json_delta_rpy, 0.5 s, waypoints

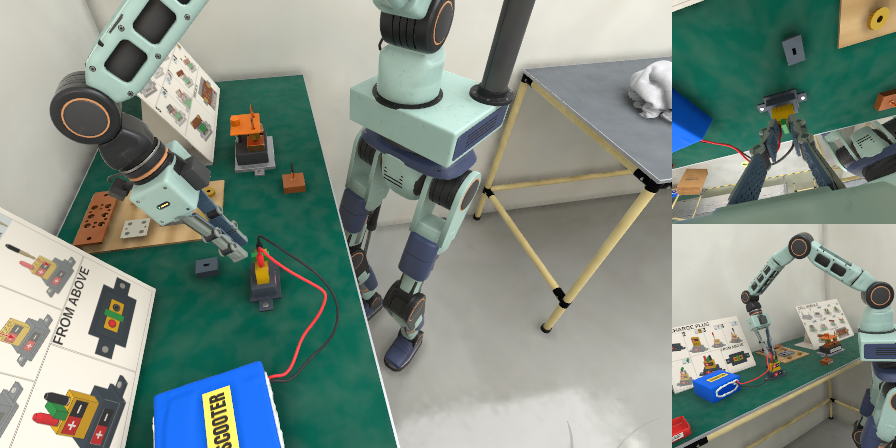R 506 26 116, -33 23 -91, -58 -82 0, 20. Base. Camera 678 444 585, -49 -50 -71, -71 70 -1

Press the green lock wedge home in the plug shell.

{"arm": {"position": {"x": -9.0, "y": 6.3, "z": -22.1}, "rotation": {"roll": -0.1, "pitch": 0.0, "yaw": 0.1}}, "base": {"forward": -0.1, "left": 0.1, "turn_left": 0.0}}
